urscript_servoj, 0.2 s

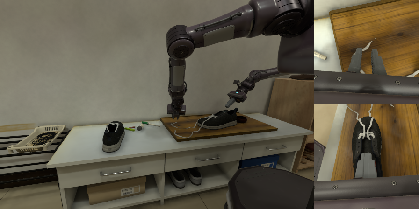R joints 58 35 -80 77 -49 21 -150, 493 -6 556, -9 76 -64, 99 12 0, 0. L joints 58 64 -104 84 -6 -6 -98, 556 341 473, 60 -22 -77, -34 -94 0, 18. Torso joints 471. Base. Camera -331 704 808, 94 -25 -25, -25 -97 2
servoj([1.0038, 0.6049, -1.4038, 1.3469, -0.8629, 0.3589, -2.6267]) # right
rq_move(255) # right
servoj([1.0155, 1.1210, -1.8125, 1.4745, -0.0991, -0.1066, -1.7025]) # left
rq_move(213) # left
set_torso([0.471])
set_base([0.000, 0.000, 0.0000])

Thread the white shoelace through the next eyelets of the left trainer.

servoj([1.0038, 0.6043, -1.4041, 1.3454, -0.8629, 0.3595, -2.6271]) # right
servoj([1.0422, 1.0771, -1.8622, 1.3641, -0.0801, 0.0726, -1.7993]) # left
set_base([0.000, 0.000, 0.0002])
